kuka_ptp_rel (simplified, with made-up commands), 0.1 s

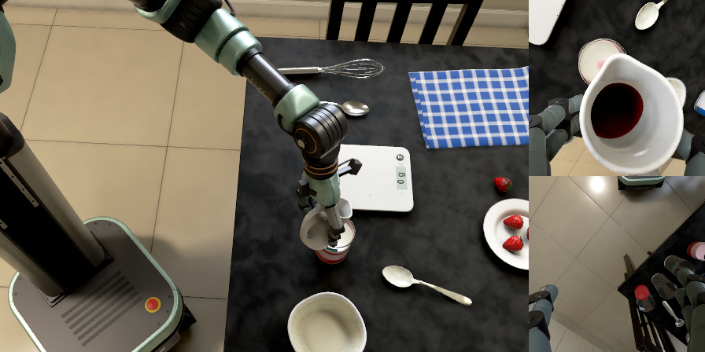R joints 55 0 57 0 -112 -90, 657 -237 402, 0 0 -100, 0 100 0, 126, tips 0 -75 146, 12 74 147, -12 74 147. L joints -5 39 89 -131 67 -19, 462 432 179, 29 -15 -95, 91 -25 32, 65, tips 0 42 146, 12 -40 147, -12 -40 147. Torso joints 918. Camera 699 64 1182, -34 31 -89, 67 74 0

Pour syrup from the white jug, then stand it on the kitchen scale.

L: PTP_REL {A1 -1.97, A2 2.03, A3 1.06, A4 -1.20, A5 -1.95, A6 -1.11}
L: GRIP(50.5)
